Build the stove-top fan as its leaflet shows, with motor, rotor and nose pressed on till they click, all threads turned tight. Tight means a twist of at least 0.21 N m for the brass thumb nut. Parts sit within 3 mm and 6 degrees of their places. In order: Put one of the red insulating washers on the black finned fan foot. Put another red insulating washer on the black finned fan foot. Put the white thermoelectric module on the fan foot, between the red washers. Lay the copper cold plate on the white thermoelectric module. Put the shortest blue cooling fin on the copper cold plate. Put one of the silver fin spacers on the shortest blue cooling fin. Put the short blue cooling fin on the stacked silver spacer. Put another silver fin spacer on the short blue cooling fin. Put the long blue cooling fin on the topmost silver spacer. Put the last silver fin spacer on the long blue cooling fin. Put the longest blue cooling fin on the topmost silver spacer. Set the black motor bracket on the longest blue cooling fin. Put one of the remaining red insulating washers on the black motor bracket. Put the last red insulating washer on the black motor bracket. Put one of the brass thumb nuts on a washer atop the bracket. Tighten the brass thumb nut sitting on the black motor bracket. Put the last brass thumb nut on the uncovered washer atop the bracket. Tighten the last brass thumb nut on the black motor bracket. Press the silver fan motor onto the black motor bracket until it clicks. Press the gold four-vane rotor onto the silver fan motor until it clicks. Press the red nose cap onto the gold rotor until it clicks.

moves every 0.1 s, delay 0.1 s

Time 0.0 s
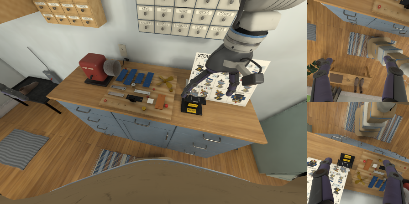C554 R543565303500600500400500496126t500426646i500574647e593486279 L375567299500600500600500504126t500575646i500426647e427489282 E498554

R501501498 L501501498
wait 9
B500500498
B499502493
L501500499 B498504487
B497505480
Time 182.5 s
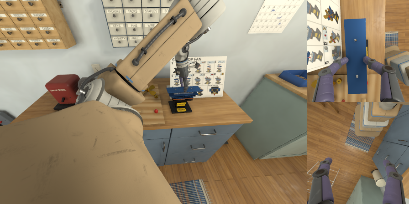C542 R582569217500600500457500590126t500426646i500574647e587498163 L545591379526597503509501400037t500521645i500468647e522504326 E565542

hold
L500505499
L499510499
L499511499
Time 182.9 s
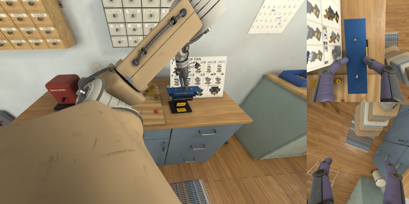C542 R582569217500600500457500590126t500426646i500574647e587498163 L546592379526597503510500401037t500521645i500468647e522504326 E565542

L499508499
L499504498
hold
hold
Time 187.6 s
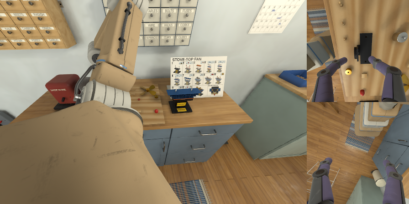C542 R582569217500600500457500590126t500426646i500574647e588498163 L445610358500600500492500600053t500535646i500465646e481500350 E565542

hold
hold
L499505497t500488500i500511500
L499509497
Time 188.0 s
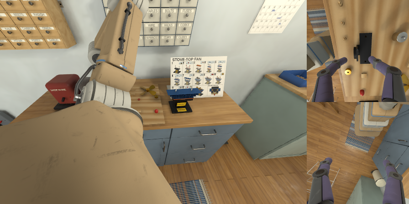C542 R582569217500600500457500590126t500426646i500574647e588498163 L445611358500600500492500600053t500535646i500465646e481500350 E565542

L498510497t500489500i500512500
L499510497t500497499i500504499
L499510497500501501500t500492498i500511497
L499509498t500498500i500503500
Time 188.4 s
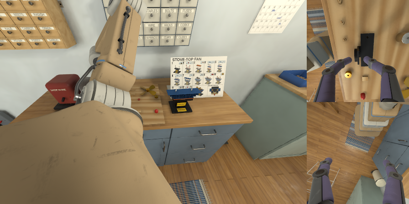C542 R582569217500600500457500590126t500426646i500574647e588498163 L445615357500600500493500600029t500523645i500477646e480503352 E565542

L500509499t500493498i500510497
L499509499t500500501i500500501
L499508498t500503501i500497502
L499507498i500494503
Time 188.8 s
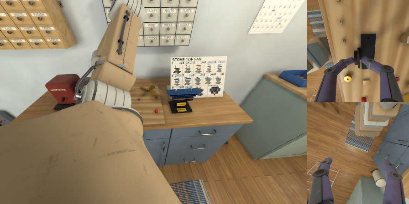C542 R582569217500600500457500590126t500426646i500574647e588498163 L445619357499600500493500600018t500518645i500483645e479506354 E565542

L500506499
L500504499i500499500
L500504498
L499504498
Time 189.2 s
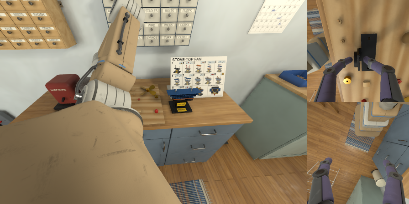C542 R582569217500600500457500590126t500426646i500574647e588498163 L445621357499600500493500600026t500521646i500479647e478507355 E565542

L499503499
hold
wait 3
Lt500495500i500505500
hold
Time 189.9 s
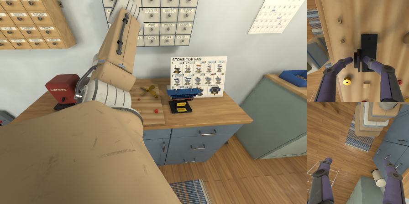C542 R582569217500600500457500590126t500426646i500574647e588498163 L445622357499600500493500600025t500521646i500479646e478508356 E565542

Lt500495500i500505500
Lt500495500i500505500
Lt500495500i500505500
Lt500495500i500505500
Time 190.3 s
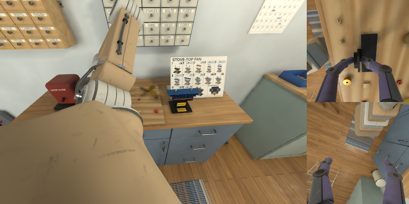C542 R582569217500600500457500590126t500426646i500574647e588498163 L445622357499600500493500600012t500514646i500486647e478508356 E565542

Lt500495500i500505500
Lt500498500i500505500
Lt500501500i500505500
Li500505500
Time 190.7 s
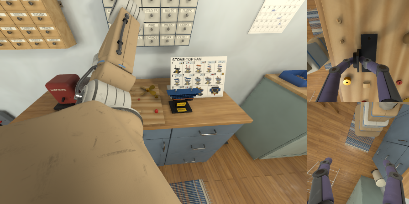C542 R582569217500600500457500590126t500426646i500574647e588498163 L445622357499600500493500600003t500511646i500491647e478508356 E565542

Lt500490496i500512494
Lt500479490i500524485
Lt500473485i500533477
hold
Li500533477
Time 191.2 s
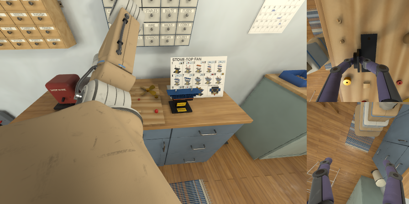C542 R582569217500600500457500590126t500426646i500574647e588498163 L445622357499600500493500600000t500509645i500494646e478508356 E565542

Lt500476486
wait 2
L500497499
L500492499
L500488498501499499500
L500483498502499498500
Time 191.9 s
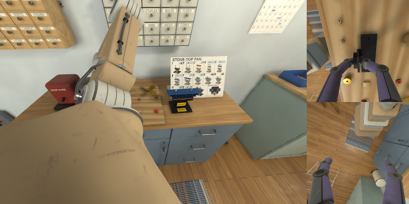C542 R582569217500600500457500590126t500426646i500574647e588498163 L445620357499600500493500600000t500509645i500494646e479507355 E565542

L502473499503499497500e503476483
L507459500505497495500e506466473
L517452502505495493500e514463465
L529451505504493493500e523466460
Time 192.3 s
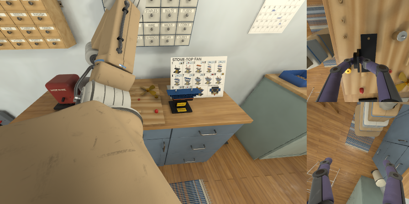C542 R582569217500600500457500590126t500426646i500574647e588498163 L447608357504600505490495599000t500509645i500494646e480497348 E565542

L541455509501491493500e531472459
L551464511498490494500e533481462
L556472511496491495500e532489466
L560476509496493496500e530493467
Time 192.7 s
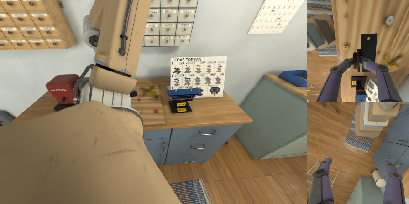C542 R582569217500600500457500591126t500426646i500574647e588498164 L463589362512599509477494597000t500509645i500494646e492486332 E565542

L560480505496496497500e526496470
L561483502496498498500e522499472
L563486499497499499500e520500474
L565488497498501499500e518501477
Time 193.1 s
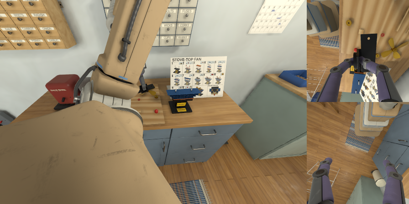C542 R582569217500600500457500590126t500426646i500574647e587498164 L486580365515599504470500595000t500509645i500494646e504484319 E565542

L565490495498503500500e515503482
L565492493498504501500
L565494492498506501500
L565496490499507501500
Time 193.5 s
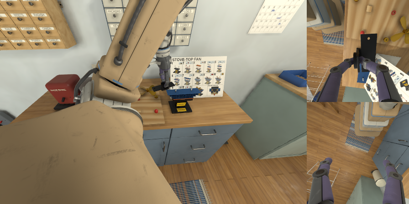C542 R582569217500600500457500590126t500426646i500574647e587498164 L518574363513599500473504596000t500509645i500494646e512486310 E565542

L565498489499508501500
L565502488500508503500
L558507489501508505500
L543514491503506506500
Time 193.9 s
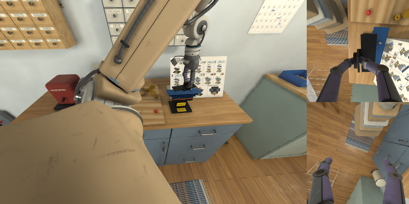C542 R582569217500600500457500590126t500426646i500574647e587498164 L546573359507600497484504599000t500509645i500494646e518491310 E565542

L528516494503504505500e518521505
L511514497502502502500
L501510499
hold
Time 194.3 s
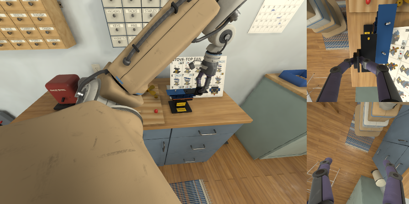C542 R581569217500600500457500590126t500426646i500574647e586498163 L558579357499600500490500599000t500509645i500494646e525499311 E565542

L499501499
hold
hold
hold
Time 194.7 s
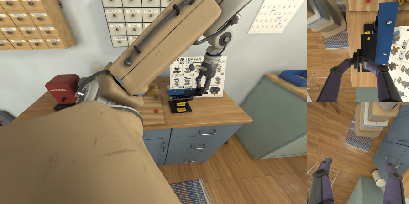C542 R582569217500600500457500590126t500426646i500574647e587498163 L559580357499600500490500600000t500509645i500494646e525499311 E565542

hold
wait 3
L497500499
hold
hold
